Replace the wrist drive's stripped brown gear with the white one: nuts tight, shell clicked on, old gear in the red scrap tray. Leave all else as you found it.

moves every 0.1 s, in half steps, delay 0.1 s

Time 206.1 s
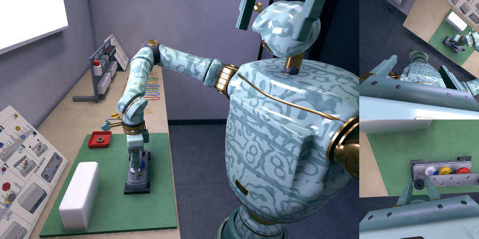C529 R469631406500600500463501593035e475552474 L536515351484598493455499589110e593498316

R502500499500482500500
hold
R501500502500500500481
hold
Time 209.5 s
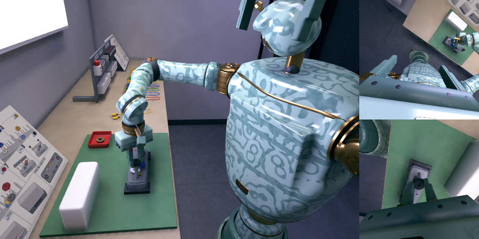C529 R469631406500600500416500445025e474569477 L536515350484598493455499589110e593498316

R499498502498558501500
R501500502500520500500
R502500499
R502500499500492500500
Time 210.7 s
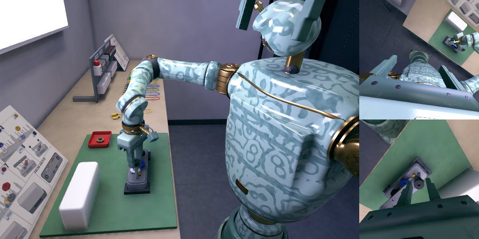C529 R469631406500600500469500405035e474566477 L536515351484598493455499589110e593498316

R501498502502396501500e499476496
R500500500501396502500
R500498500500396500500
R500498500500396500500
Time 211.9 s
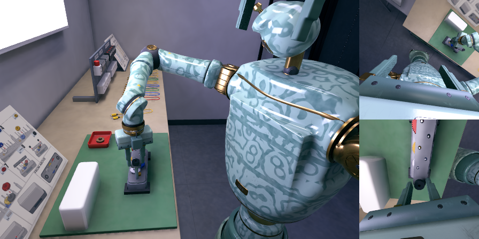C529 R469631406501600500586500551035e475557475 L536515351484598493455499589110e593498316

R502500499501396502500
R500500500502396499500
R500498500502396499500
R500498500501396502500
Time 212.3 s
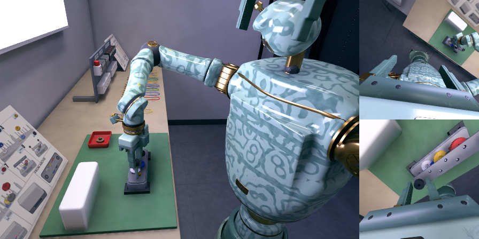C529 R469631406501600500523500597035e475553474 L536515351484598493455499589110e593498316

R500498500501396502500
R502500499502402499500
R502500499502440499500
R500498500500480500500
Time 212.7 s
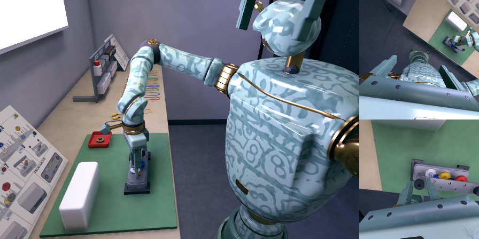C529 R469631406501600500448500585035e475551473 L536515351484598493455499589110e593498316

hold
R501500502500502500481
hold
hold
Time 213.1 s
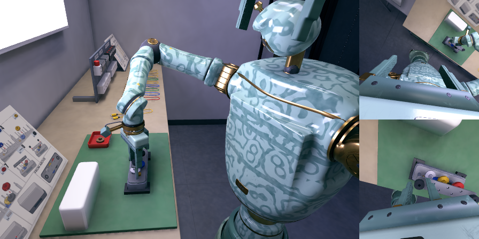C529 R469631406501600500441501580033e475550473 L536515351484598493455499589110e593498316

R500498500
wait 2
R500498500500544500490
R500498500498590501500
R500498500498604501500
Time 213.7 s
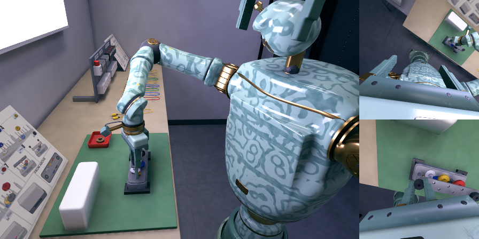C529 R469631406501600500452500588023e475551473 L536515351484598493455499589110e593498316

R500498500498604501500
R500498500498604501500e499506504
R500498500498606501500
R500498500498604501500
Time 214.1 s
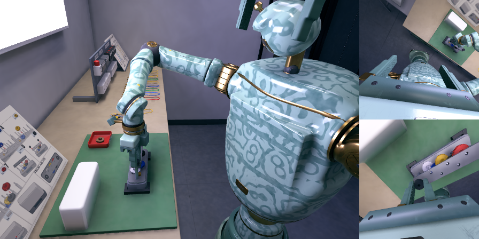C529 R469631406500600500531500595023e475553474 L536515351484598493455499589110e593498316

R500498500498602501500
R500498500498602501500
R500498500498604501500
R500498500496606501500
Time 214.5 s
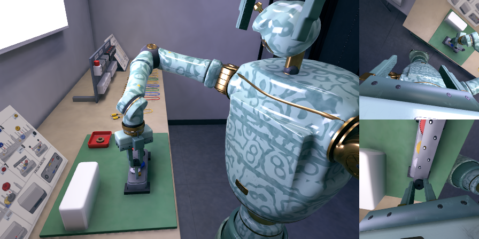C529 R469631406501600501589499545023e475556475 L536515351484598493455499589110e593498316

R500498500496606501500
R500498500498604501500e499510504
R500498500498604501500
R500498500498604501500
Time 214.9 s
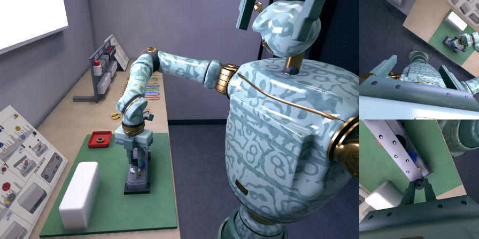C529 R469632406501600500594499466023e474559476 L536515351484598493455499589110e593498316

R500498500498604501500
R500498500498604501500
R500498500498604501500
R500498500498606501500
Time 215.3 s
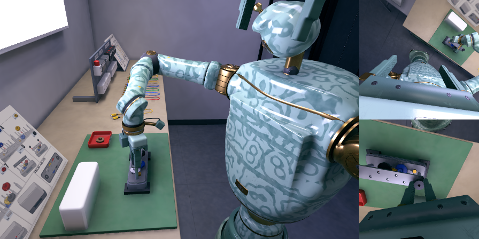C529 R469632406500600500541500409023e474563476 L536515351484598493455499589110e593498316

R500498500498606501500e501512504
R500498500498604499500
R500498500498604499500
R500498500498604501500
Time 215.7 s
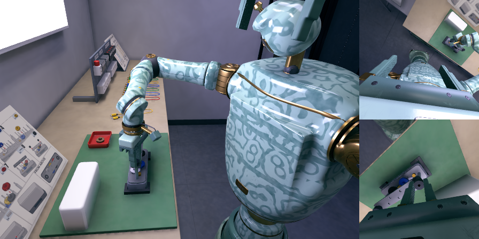C529 R469632406500600501462501407023e474566477 L536515351484598493455499589110e593498316

R501498502498606501500
R501498502498604501500
R501500502498596501512e501512504
R500498500498560501500
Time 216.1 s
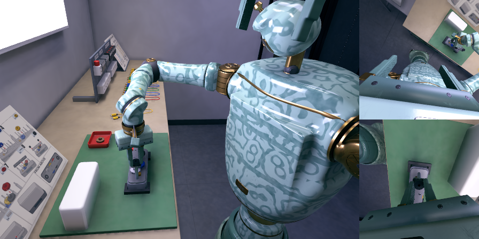C529 R469632406501600501407501463023e474571477 L536515350484598493455499589110e593498316

R501498502498520501500
hold
R502500499500492500500
R502500499500456500500
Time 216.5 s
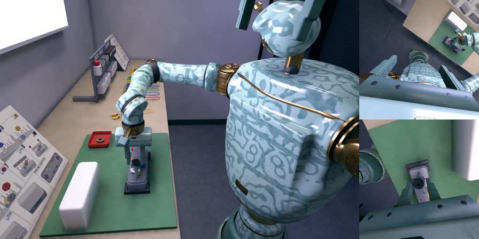C529 R469631406500600500401500489035e475571478 L536515351484598493455499589110e593498316

R500500500500416500500
R500500500501402502500
R502498499501398502500
R502498499500398500500
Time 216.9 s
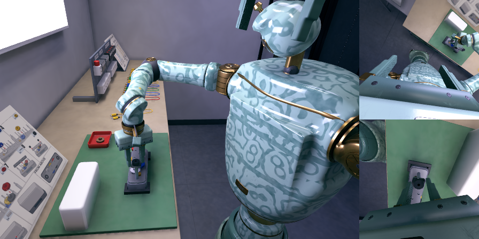C529 R469632406500600500419500441035e474569478 L536515351484598493455499589110e593498316

R500498500500398500500
R500498500501398502500
R500500500501398502500
R502500499501400502500
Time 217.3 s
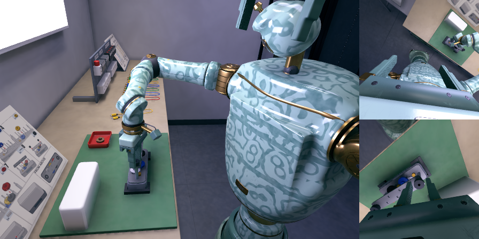C529 R469632406500600500486500401035e474566477 L536515351484598493455499589110e593498316

R502498499502400501500e500476494
R500498500502398499500
R500498500500398500500
R501500502500398500500
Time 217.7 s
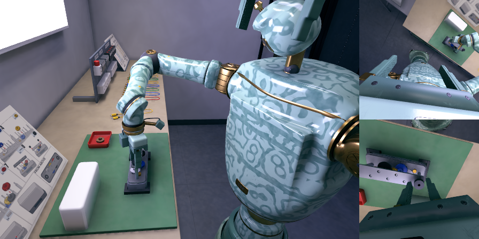C529 R469631406500600500559500419035e474561476 L536515351484598493455499589110e593497316

R500498500501398502500
R502498499500398500500
R502498499500400500500
R500500500501398502500
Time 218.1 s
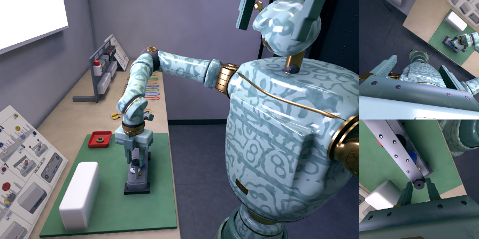C529 R469631406501600500599499485035e475558476 L536515351484598493455499589110e593498316

R500500500502398501500
R500498500502398499500
R501498502500398500500
R500500500500400500500
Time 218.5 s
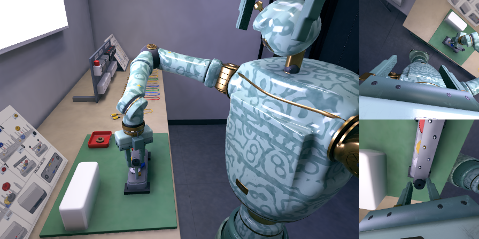C529 R469632406500600500580500560035e475556475 L536515351484598493455499589110e593498316

R502500499500400500500
R502498499501400502500
R500498500501406502500
R501500502502440499500
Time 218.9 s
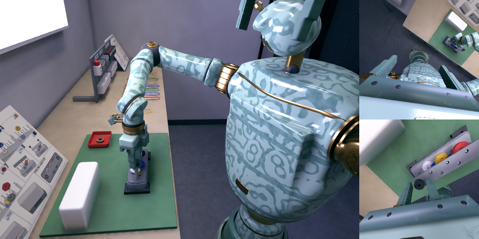C529 R469632406500600499515501599035e475553474 L536515351484598493455499589110e593498316

hold
R502498499500498500500
R502498499500500500476
hold
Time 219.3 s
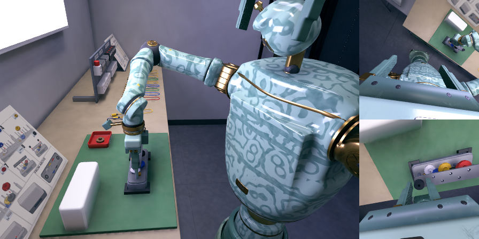C529 R469632406501600500489500599035e475552474 L536515351484598493455499589110e593498316

hold
hold
R500500500500508500500
R500500500500546500500e498496501
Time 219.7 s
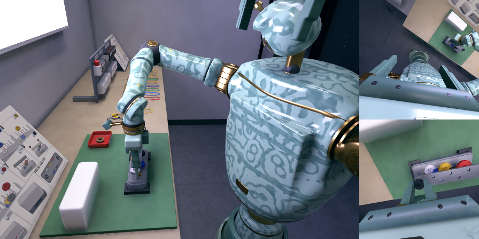C529 R469631406501600500489500599023e475552474 L536515351484598493455499589110e593498316

R500500500500586500500
R500500500500600500500
R500500500498604501500
R500500500498604501500
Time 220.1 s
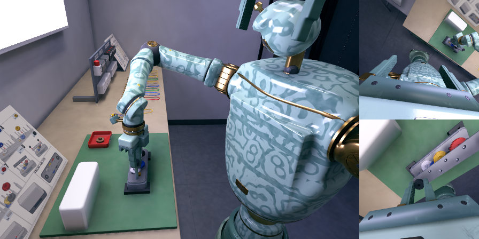C529 R469632406500600500542500591023e475553474 L536515351484598493455499589110e593498316

R500500500498604501500
R500500500498604501500
R500500500498604501500
R500500500498606501500
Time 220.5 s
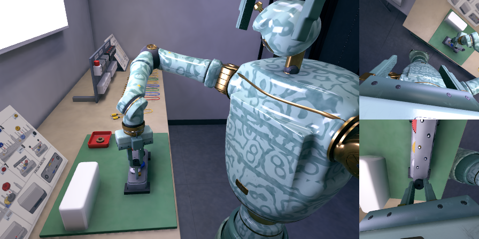C529 R469632406500600500594500533023e475557475 L536515351484598493455499589110e593498316

R500500500498606501500
R500500500498606499500e499508504
R501500502498604499500
R501500502499604498500
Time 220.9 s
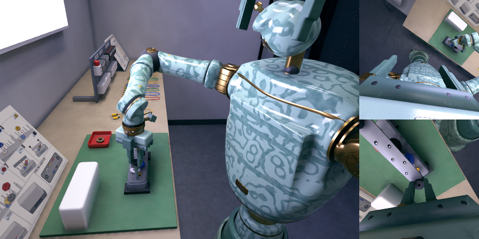C529 R469632406500600500589500454023e474559476 L536515351484598493455499589110e593498316

R501500502499606498500
R500500500498604499500
R500500500498604501500
R500500500498606501500
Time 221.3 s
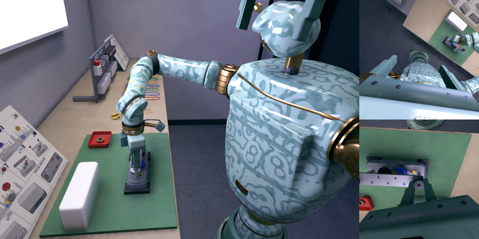C529 R469632406500600500529500404023e474563476 L536515351484598493455499589110e593498316

R500500500498604501500
R501500502498604501500
R501500502498604501500
R500500500498606501500e502514506
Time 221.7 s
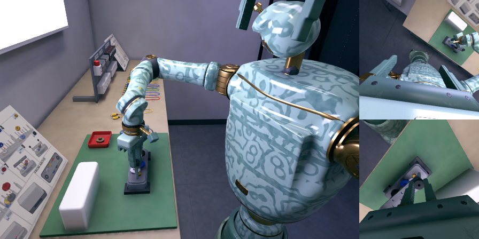C529 R469632406500600501451501413023e474567477 L536515350484598493455499589110e593498316

R500500500498604501500
R500500500498586501500
R500500500498564501500
R501500502498536501500
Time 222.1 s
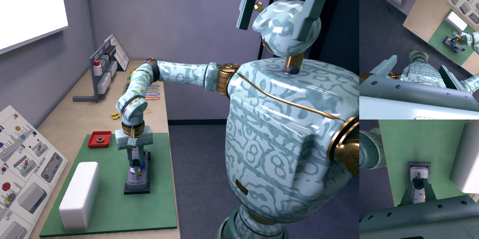C529 R469632406501600501405501468023e474570477 L536515351484598493455499589110e593498316

hold
R500500500500500500500
hold
R500500500500498500500
hold
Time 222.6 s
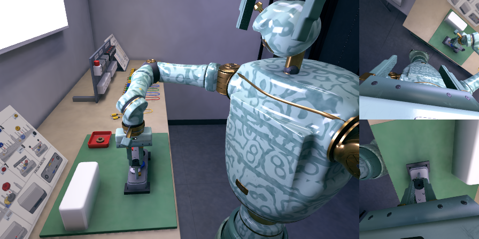C529 R469632406501600500402501481023e474571478 L536515351484598493455499589110e593498316

hold
R501500502500498500515
hold
hold
R502498499
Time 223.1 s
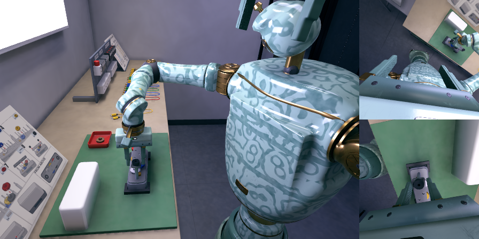C529 R469632406501600500402501480038e474571478 L536515351484598493455499589110e593498316

hold
R502488499
R500476500
R478472496500502500500
R449474487500504500500
